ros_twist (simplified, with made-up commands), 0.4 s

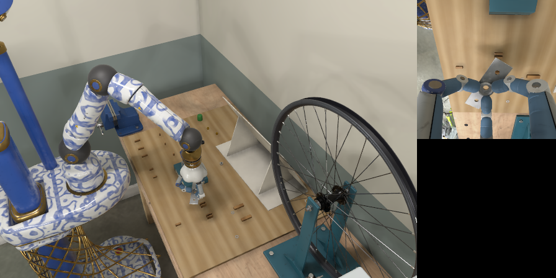R 407 -291 140, 0 0 -100, 87 -49 0, 21, tips 0 -19 132, 15 9 132, -16 9 133. Base. Camera 127 -1099 1140, 29 69 -66, 90 -42 -4

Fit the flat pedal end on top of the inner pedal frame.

twist: {linear: {x: 0.056, y: 0.150, z: 0.036}, angular: {x: 0.00, y: -0.01, z: 0.45}}
gripper: {position: 0.006}
thumb: {thumb_x: 0.000, thumb_y: 0.000, thumb_z: 0.000}
index: {index_x: 0.000, index_y: 0.000, index_z: 0.000}
middle: {middle_x: 0.000, middle_y: 0.000, middle_z: 0.000}
cmd_vel: {linear: {x: 0.000, y: 0.000}, angular: {z: 0.000}}
